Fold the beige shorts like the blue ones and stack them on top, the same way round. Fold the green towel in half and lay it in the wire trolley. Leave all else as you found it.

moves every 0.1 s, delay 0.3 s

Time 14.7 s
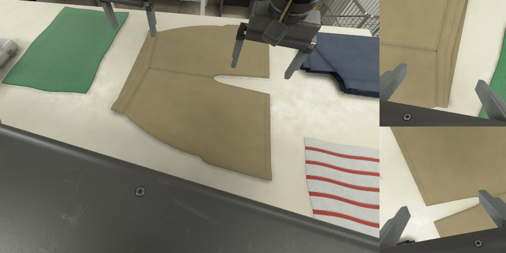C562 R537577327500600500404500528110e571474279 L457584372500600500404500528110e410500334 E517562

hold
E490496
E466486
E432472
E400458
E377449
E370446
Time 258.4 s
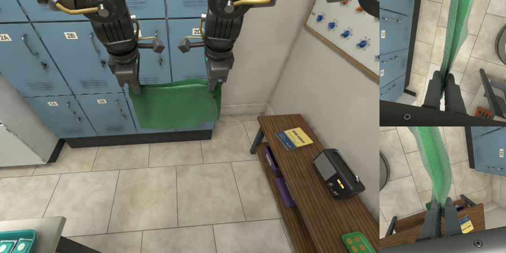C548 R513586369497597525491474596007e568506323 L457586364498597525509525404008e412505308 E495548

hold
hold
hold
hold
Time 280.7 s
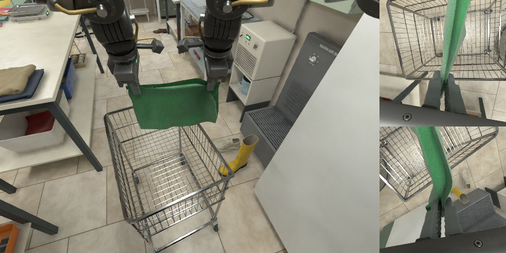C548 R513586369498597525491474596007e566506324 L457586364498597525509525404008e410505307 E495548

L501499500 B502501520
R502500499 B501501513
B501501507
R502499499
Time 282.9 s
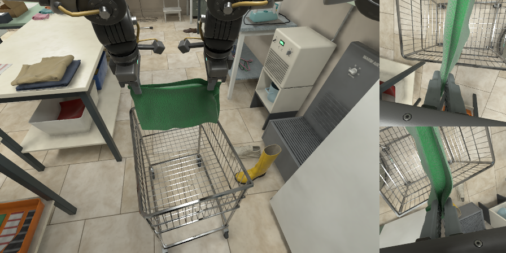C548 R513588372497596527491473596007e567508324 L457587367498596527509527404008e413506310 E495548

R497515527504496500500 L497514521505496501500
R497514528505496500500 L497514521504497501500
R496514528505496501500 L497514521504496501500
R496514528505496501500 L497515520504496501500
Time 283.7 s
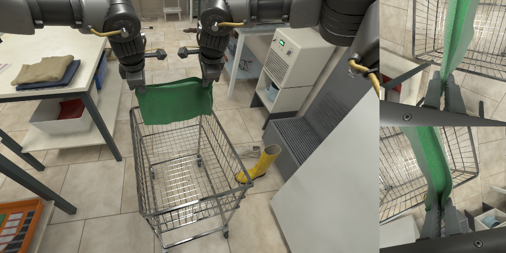C548 R510599394493593536483463591007e560520329 L454599383493593536517536408008e419517316 E495548

R496514528504497501500 L497514521505496501500
R496514527505496501500 L497514521504496501500
R497512525505496501500 L498512519504497501500
R498510522504497501500 L498511516504497501500
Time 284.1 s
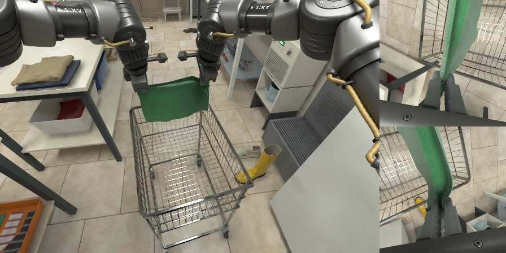C548 R508605405490591540479459589007e555527332 L453605392490591541521542412008e423523318 E495548

R498508517503498501500 L499508512
R498505511503498500500 L499505508502498501500
R499502506 L499502504
L499501501
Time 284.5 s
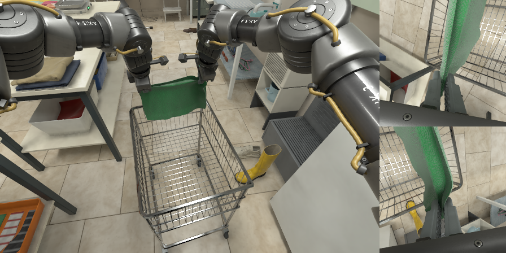C548 R507610413487589544477455586007e551533332 L452610398488589544524545414008e426528320 E495548

hold
hold
R500499500500500500500
hold
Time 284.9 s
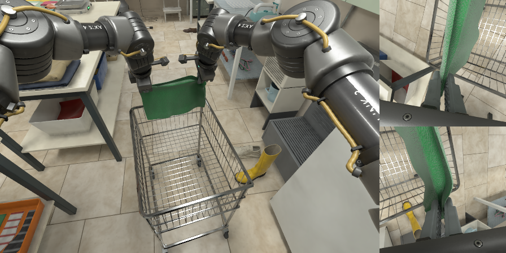C548 R507611415487588545475453585007e549535333 L452611400487589544524546415008e428530321 E495548

R500500500
R500502500 L500501500
R500506500e500505500 L500505500e499505499
R500510500e501509500 L500510500e499509499
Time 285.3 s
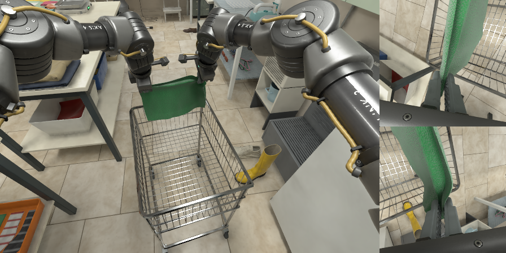C548 R507611415487588545476453585007e549535333 L452611400487589544524546415008e428530321 E495548

R500514500e501514500 L499514500e498513499
R500517500e501517500 L499517500e499516500
R501521500e501520500 L500521499e499520500
R501524500e501522500 L500524500e499522500
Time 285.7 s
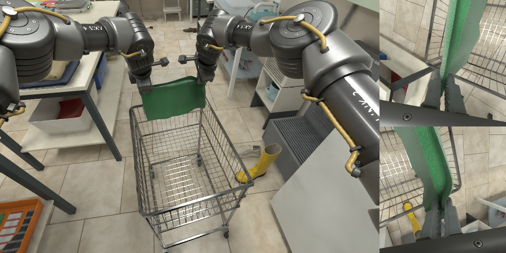C548 R507611416487588545476453585007e549536333 L452611400487589545524546415008e428530321 E495548

R501523500e501522500 L500524500e499522500
R500521500e501520500 L500521500e499520500
R500516500e501517500 L500516500e499517499
R500516500e501517500 L500516500e499517499
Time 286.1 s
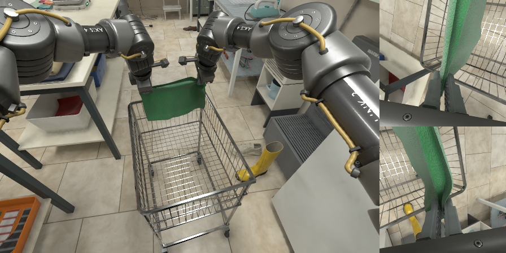C548 R507613415487589545476453585007e549536333 L452613400487589544524546415008e428531321 E495548

R500515500e501516500 L500515500e499517499
R500516500e501516500 L500516500e499516499
R500515500e501516500 L499516500e499515499
R500517500e501517500 L499517500e499516499
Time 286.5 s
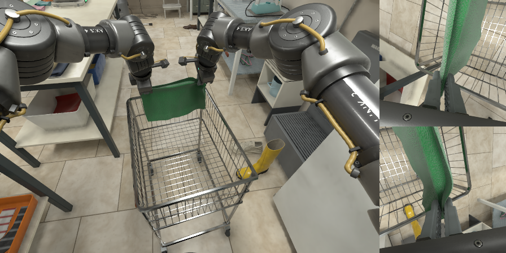C548 R507613416487588545476453585007e549537333 L453613400487589545524546415008e428531321 E495548

R501516500e501517500 L500516499e499517499
R500519500e501519500 L500519499e499520500
R500518500e501518500 L500518500e499519499
R500519500e501519500 L499519500e499519500
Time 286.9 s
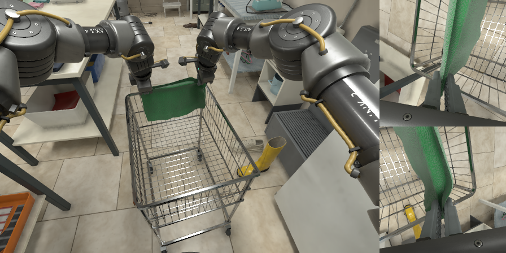C548 R507613415487588545476453585007e549537333 L452613400487589544524546415008e428531321 E495548

R500517500e501517500 L500517500e499517499
R501516500e501516500 L500517500e499516499
R500516500e501516500 L500516500e500516499
R500516500e501517500 L500516500e499516499
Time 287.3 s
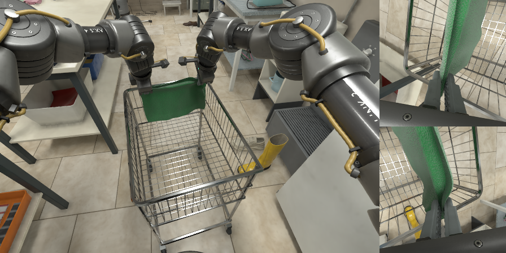C548 R507613415487588545476453585007e549536333 L452613400487589544524546415008e428530321 E495548

R500516500e501517500 L500516500e499516499
R500516500e501516500 L499516500e499516499
R500517500e501517500 L500518500e499518499
R500517500e501517500 L500517500e499518499
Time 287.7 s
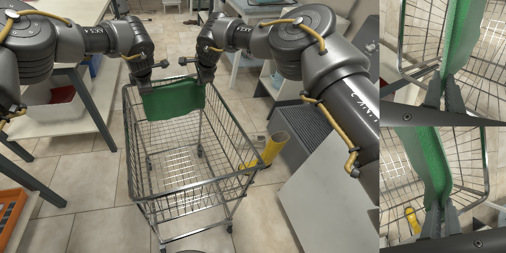C548 R507613415487588545476453585007e549536333 L452613400487589545524546415008e428530321 E495548

R501518500e501518500 L500518500e499519500
R500517500e501517500 L499517500e499517499
R500518500e501518500 L499518500e499518499
R500517500e501518500 L500517500e499517499
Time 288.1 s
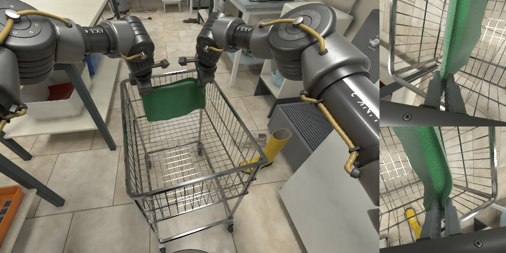C548 R507613415487588545476453585007e549536333 L452613400487589544524546415008e428530321 E495548

R501516500e501516500 L500516500e499516499
R501516500e501516500 L500516500e499516499
R500517500e500518500 L500518499e499518499
R500519500e500520500 L500519500e499520499
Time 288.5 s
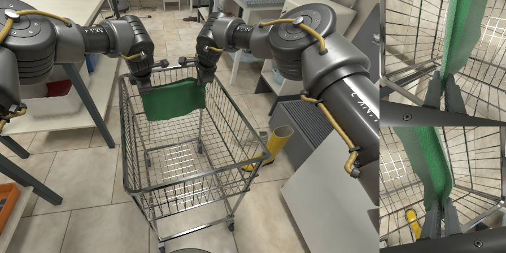C548 R507613415487588545476453585007e549537333 L452613400487589545524546415008e428531321 E495548

R500520500e501520500 L499520500e499520500
R500519500e501518500 L499518500e499518500
R500517500e501517500 L500517500e499517499
R500516500e501517500 L500517500e499517499
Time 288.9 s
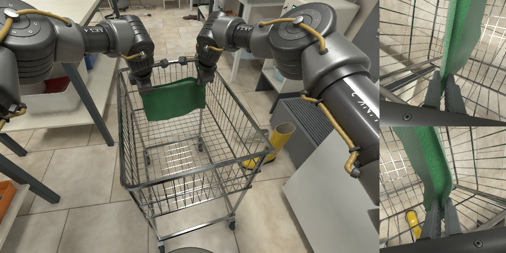C548 R507613415487588545476453585007e549536333 L452613400487589544524546415008e428531321 E495548

R501516500e501517500 L500517500e499517499
R501518500e501518500 L500517500e499517499
R500518500e501518500 L500518500e499518499
R500517500e500517500 L500517500e499517499
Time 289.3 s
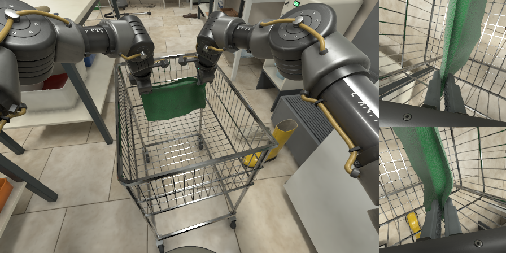C548 R507613415487588545476453585007e549537333 L452613400487589545524546415008e428531321 E495548

R500517500e500517500 L500517500e499517499
R500515500e501516500 L499515500e499516499
R500512500e501514499 L499512500e499514499
R500508500e501510499 L500508500e499510499
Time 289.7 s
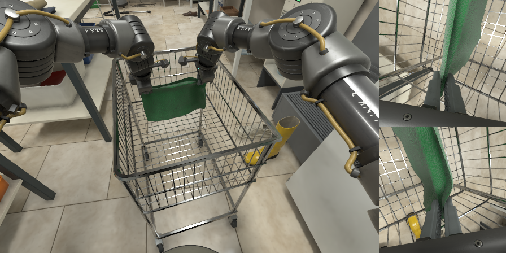C548 R507613415487588545476453585007e549536333 L452613400487589545524546415008e428531321 E495548

Re501505499 Le500505499
hold
hold
hold
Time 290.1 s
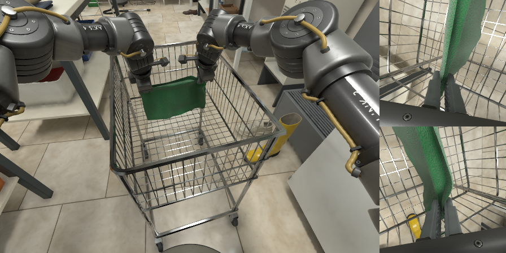C548 R507611415487588545476453585007e549535333 L452611400487589544524546415008e428530321 E495548

hold
hold
hold
hold
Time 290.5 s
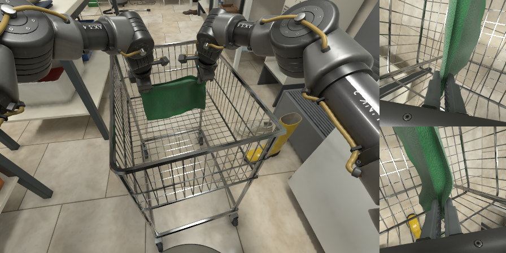C548 R507611415487588545476453585007e549535333 L452611400487589544524546415008e429530321 E495548

hold
hold
hold
hold
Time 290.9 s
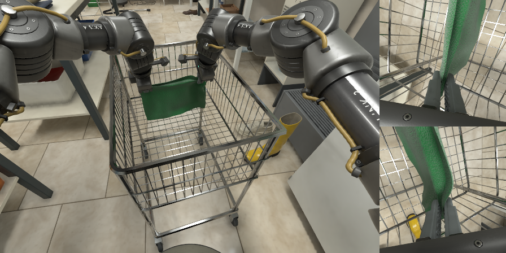C548 R507611415487588545476453585007e549535333 L452611400487589544524546415008e429530321 E495548

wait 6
R501501500 L500502499501499500500
R502503499 L500503498
R502505497 L500505497
R502506496 L500506496501500500500
R502507494 L501508494
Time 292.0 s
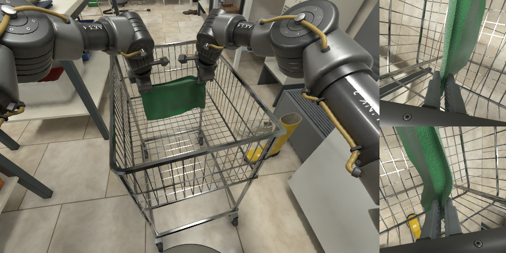C548 R507611415487588545476453585007e549535333 L452611400487588545524547415008e428530321 E495548

R502509493 L502508493
R503509491 L502508491
R504509489 L503508489
R504507487 L503508487
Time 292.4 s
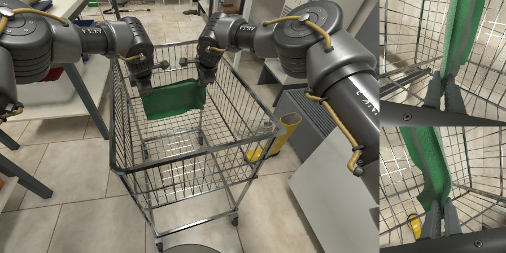C548 R508614413487588545476453585007e552536333 L453614398487588545524547415008e427531321 E495548

R505506486 L504508486
R504506485 L504507485
R505507486 L504507485
R504508486 L504508486
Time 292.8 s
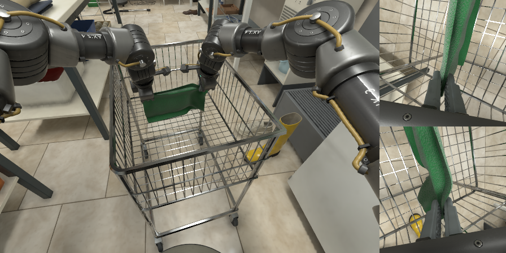C548 R509618409487588545476453585007e558535334 L454618393487588545524547415008e425531321 E495548

R504509487 L504509487
R504510488 L503510488
R504511488 L503511488
R504511489 L502512488
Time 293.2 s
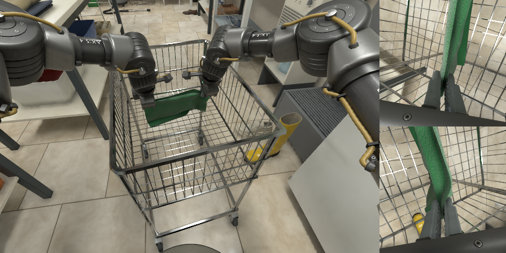C548 R511621403487588545476453585007e563535334 L456621387487588545524547415008e423532321 E495548

R503512489 L503512488
R503512489 L502512489
R503512489 L503512489
R504512489 L503512489
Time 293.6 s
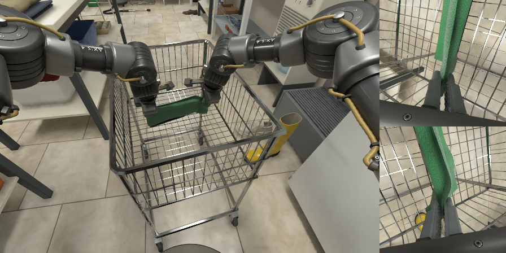C548 R512625398487588545476453585007e566537334 L457626382487588545524547415008e422534321 E495548

R504512489 L503512489
R503512488 L503512489
R503512489 L503512489
R504512489 L503512489
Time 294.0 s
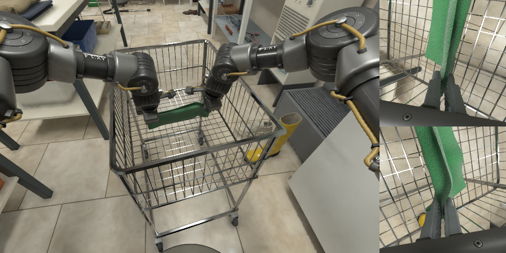C548 R513630394487588545476453585007e568538334 L459630379487588545524547415008e423536322 E495548

R503511490 L502512490
R502507494 L501507493
hold
L500500500
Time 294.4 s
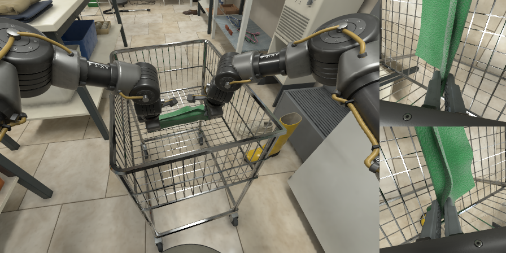C548 R514635390487588545476453585007e570541334 L460635374487588545524547415008e423539322 E495548

hold
L500500500
hold
R501502497 L500502497
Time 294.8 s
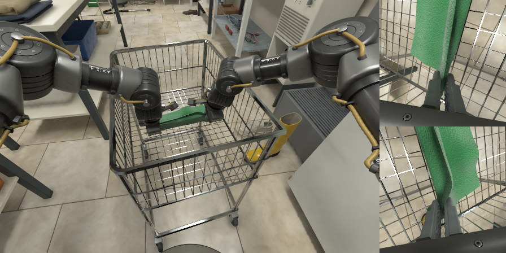C548 R515637388487588545476453585007e571542334 L460637373487588545524547415008e423540322 E495548

R502506493 L501506493500499500500
R503510489501500499500 L502509489
R503512489 L503511488
R504511489 L503511488
R504511488501499500500 L504511489
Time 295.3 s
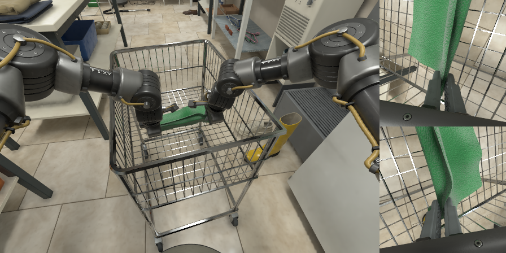C548 R515638386487588545476453585007e572542334 L461638371487588545525547415008e423541322 E495548

R504511488 L504511488
R504511487 L504511487
R504510488500500500500 L503510487
R504509487 L503509487e507504501
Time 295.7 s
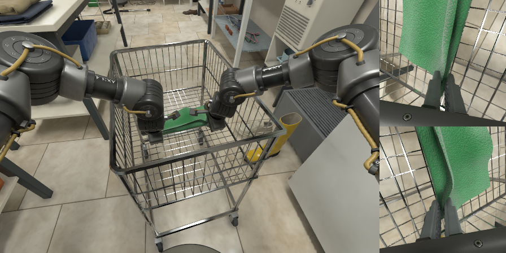C548 R517644381487588546475453584007e574545334 L462644365487588545525547415008e425545323 E495548

R504508487 L503509487
R504507486e509510499 L503507487
R504506487e510512500 L504506487
R504505488e509509498 L503505488
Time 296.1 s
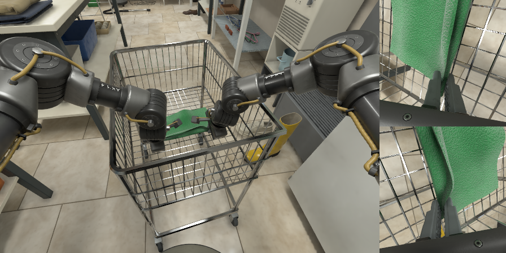C548 R518647376487588545475453585007e575547334 L464647361487588545525547415008e426546323 E495548

R503503490 L503504489
R503503491 L502502491
R502502493 L502501492
R502501494 L501501494
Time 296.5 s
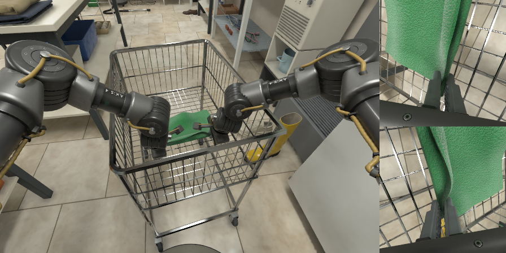C548 R520649371487588546475453585007e579551334 L465650356487588545525547415008e428548323 E495548

R501500496 L501501496
hold
hold
hold
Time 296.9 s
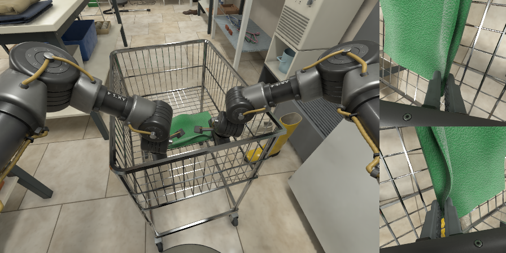C548 R521650368487588545475453585007e580551334 L466650353487588545525547415008e429549323 E495548

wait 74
R500499500500500500515 L499499500500500500514
R500499500500500500531 L499499500500500500530
L499499500
R500499499500499500531 L500499499501500500527
R500497498 L500498499
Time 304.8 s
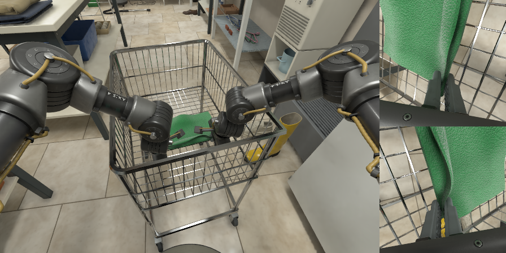C548 R521650368487588545475453585016e580551334 L466650353487588545525547415019e429548323 E495548

R500496498 L501496499500500500500
R500494499 L500493499
R500491499 L500491498
R501488498 L500488498
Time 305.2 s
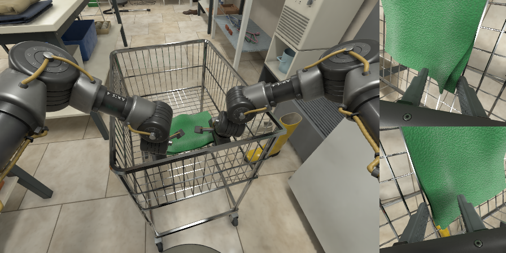C548 R521649368487588545475453585047e580551334 L466649352487588546525547415046e429548323 E495548

R501485498 L501485498
R501482498 L501482497
R500479498 L501479497
R500476498 L500476498
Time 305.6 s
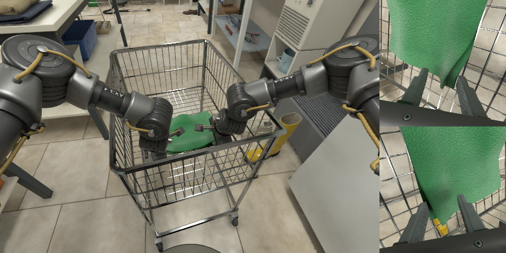C548 R521646367487588545475453585047e581548333 L466645352487588545525547415046e429545323 E495548

R500474499 L500474500
R500473501 L500473502
R499473503 L499473503
R498474504 L499474504
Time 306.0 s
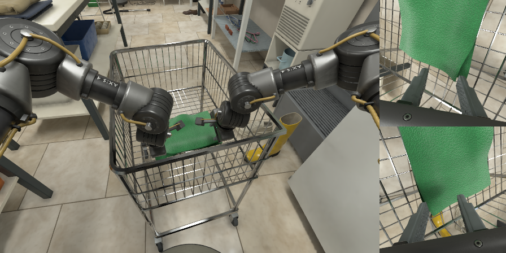C548 R521637367487588545475453585047e582542333 L466637351487588545525547415046e428539323 E495548

R498475505 L499476505
R498477506 L498478505
R498480506e498485497 L498480506
R499485505e498487497 L498484505
